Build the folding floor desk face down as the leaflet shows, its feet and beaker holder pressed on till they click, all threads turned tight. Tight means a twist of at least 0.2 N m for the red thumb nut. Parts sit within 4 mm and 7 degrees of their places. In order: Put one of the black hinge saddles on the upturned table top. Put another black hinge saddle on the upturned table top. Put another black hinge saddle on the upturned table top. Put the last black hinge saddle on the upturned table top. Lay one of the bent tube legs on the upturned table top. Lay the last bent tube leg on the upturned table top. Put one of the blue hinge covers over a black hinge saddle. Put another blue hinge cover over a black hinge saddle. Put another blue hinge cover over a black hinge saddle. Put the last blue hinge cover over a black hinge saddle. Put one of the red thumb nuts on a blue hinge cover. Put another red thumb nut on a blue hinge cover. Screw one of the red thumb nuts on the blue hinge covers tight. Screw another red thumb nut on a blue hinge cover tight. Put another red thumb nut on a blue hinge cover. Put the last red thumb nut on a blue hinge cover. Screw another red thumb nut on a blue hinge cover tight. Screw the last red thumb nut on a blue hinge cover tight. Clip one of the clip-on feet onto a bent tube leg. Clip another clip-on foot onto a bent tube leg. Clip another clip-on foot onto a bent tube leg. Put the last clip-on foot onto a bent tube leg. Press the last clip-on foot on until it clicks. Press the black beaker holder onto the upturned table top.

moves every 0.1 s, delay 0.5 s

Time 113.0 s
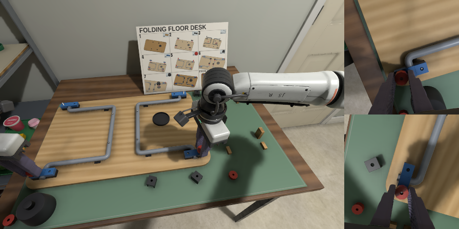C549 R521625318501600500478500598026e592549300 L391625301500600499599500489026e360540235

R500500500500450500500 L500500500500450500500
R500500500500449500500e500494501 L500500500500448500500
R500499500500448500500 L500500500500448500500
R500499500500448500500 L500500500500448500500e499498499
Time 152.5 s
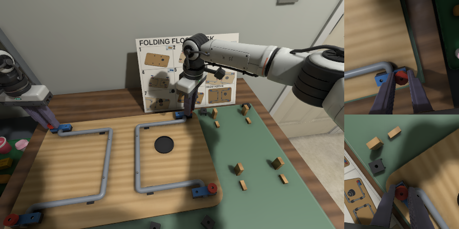C549 R514624363501600500435501424025e565546309 L385624346501600501400501510025e381544271

R501501501500551499500 L500501500500551500500e501496502
R501501501500551499500 L500501500500551500500
R501501501500552500500 L499501500500552500500
R501501501500552500500 L499501500500552500500
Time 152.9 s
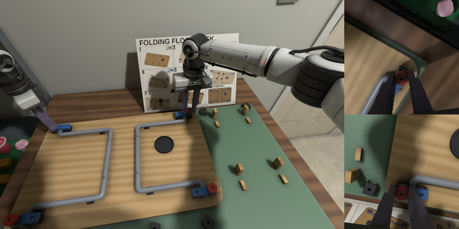C549 R514624363501600499400501492025e565547309 L385624346501600500436501577025e381545272

R501501501500551499500 L499501500500551500500
R501501501500551499500 L499501500500551500500
R501501501500551500500 L499501501500551500500
R501501501500549500510e500498501 L499501501500549500510
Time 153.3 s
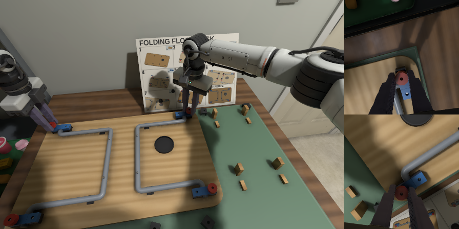C549 R514625363500600499424501565025e565547309 L385625346501600499509501600025e382544272

R501501501500537500508 L500501501500536500508
R501501501500522500500 L500501501500522500500
R501501500500510500500 L500501501500510500500
R500501500499499500500 L500501500500499500500
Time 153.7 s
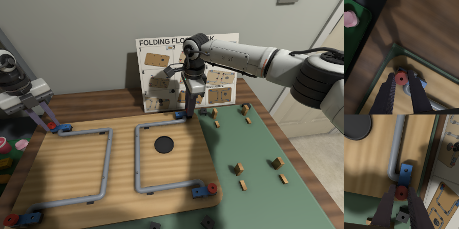C549 R514625363500600499491501600025e565548309 L385625346500600499576501564025e382544272

R499499500500478500500 L500500500500478500500
R499499500500458500500 L500499500500458500500
R500500500500450500500 L501500500500450500500
R500500500500449500500 L500500500500449500500
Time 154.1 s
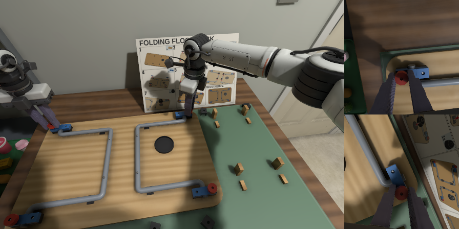C549 R514625363499600500545501589033e566547309 L384625346499600499599501514029e382545272

R500500500500448500500 L500500500500448500500
R500500500500448500500 L500500500501448500500
R500500500500448500500 L500500500501448500500
R500500500500448500500 L500500500500448500500
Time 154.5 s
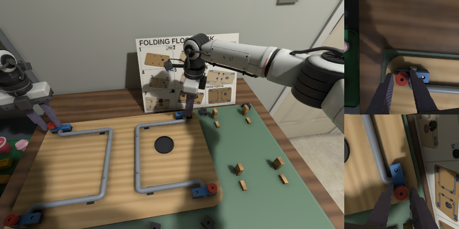C549 R514625363499600499517501599033e565547309 L384625346500600499590501543033e382545272

R500500500500448500500 L501500500500448500500e500496501
R500500500500448500500 L501500500500448500500
R500500500500448500500 L500500500500448500500
R501500500500448501500 L499500500500448500500
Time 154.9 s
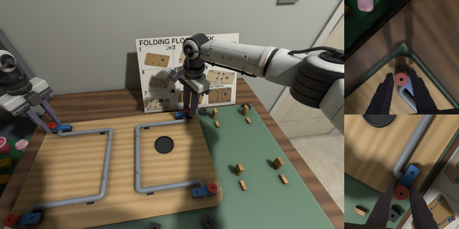C549 R514625363500600499442501582033e564547309 L384625346500600499533501594033e382545272

R501500501500448501500 L500500501500448500500
R500500500500448500500 L500500501501448500500
R499500500500448500500 L500500500501449500500
R499500500500448500500 L499500499500449500500
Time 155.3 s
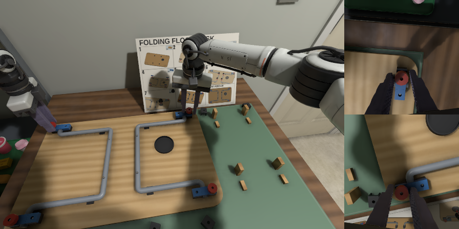C549 R514625363501600499401501516033e564547309 L385625346500600500456501590033e381544272

R500500500500449500500 L500500500500448500500
R500500500500449500500 L500500501500448500500
R500500500500448500500 L500500500500448500500
R500500500500448500500 L500500500500448500500
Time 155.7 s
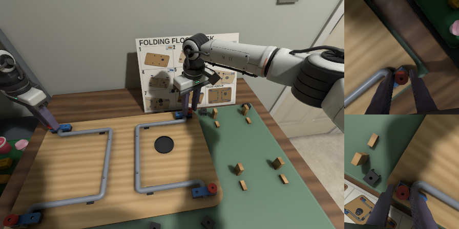C549 R514625363501600500419501441033e565547309 L385625346501600500405500532033e381544272

R500500500500448500500 L500500500500448500500e501496502
R500500500500448500500 L500500500500448500500
R500501500500448500500 L500500500500448500500
R500501500499448500500 L500500500500448500500
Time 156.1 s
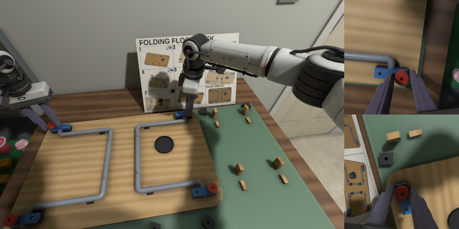C549 R514625363501600501485501401033e565547309 L384625346500600501411501455033e381544271

R500500500499448500500 L500500500500448500500
R500499500500448500500 L500500500500448500500
R500500500500448500500 L500500499500448500500
R500500500500451500487 L500500499500451500487
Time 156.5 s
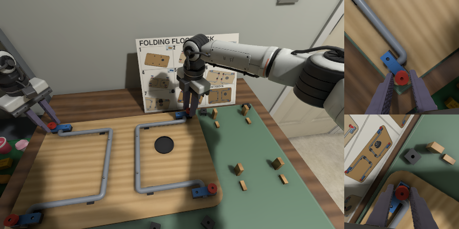C549 R514625363500600501560501420033e566547309 L384625346500600501469501405033e381543272

R500500500500464500500 L500500500500464500500
R500500500500478500500 L500500500500478500500
R500500500500490500500 L500500501500490500500
L500500501500497500500
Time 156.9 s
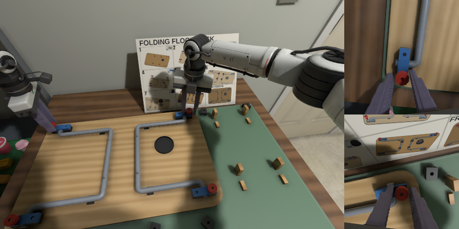C549 R514625363499600500599501486033e566547309 L384625346499600500546501411033e381543272

R500500500500500500492 L500500501500500500492
hold
hold
hold
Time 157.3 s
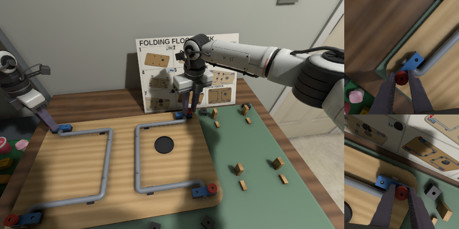C549 R514625363499600500591501541026e566547309 L384625346499600500586501449026e381543272

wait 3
R501500499500522500500 L500500501500522500500
R501500500500544500500 L500500501500544500500
R500500500500551500500 L500500501500552500500
R500500500500552500500 L500500501500553500500
R500500500500552500500 L500500501500553500500
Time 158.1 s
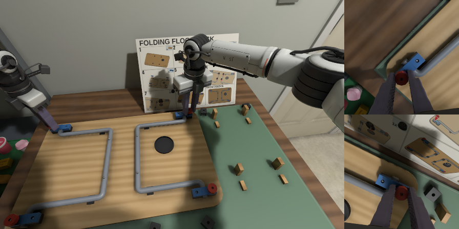C549 R514625363499600500590501543025e565547309 L384625346499600499588501452026e382543272

R500500500500552500500 L500500501500553500500e500496501
R500500500500552500500e499497501 L500500501500552500500
R500500500500552500500 L500500501500552500500
R500500500500552500500 L500500501500552500500
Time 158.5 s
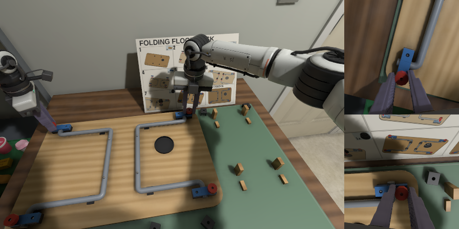C549 R514625363499600500599501483025e566547309 L384625346499600500543501410026e381544272

R500500500500552500500 L500500501500552500500
R500500500500552500500 L500500501500552500500
R500500500500552500500 L500500501500552500500
R500500500500552500500 L500500500500552500500
